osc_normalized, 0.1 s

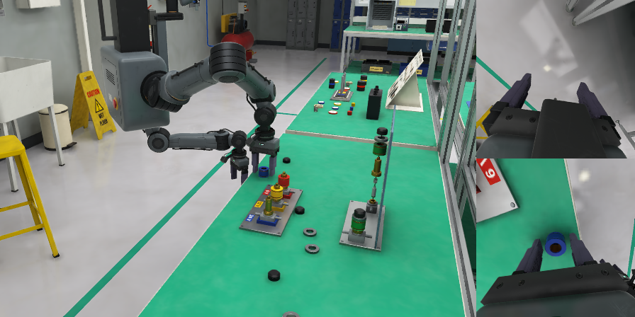R 333 -398 822, 0 0 -100, -59 81 0, 54. L 461 41 564, 0 0 -100, 0 -100 0, 94. Base. Camera -407 -1630 1468, 42 82 -39, 89 -46 0

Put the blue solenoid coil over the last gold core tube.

[0.000, 0.000, 0.000, 0.000, 0.000, 0.000, 0.48, 0.000, 0.000, 0.000, 0.000, 0.000, 0.000, -1.00, 0.000, 0.000, 0.000]
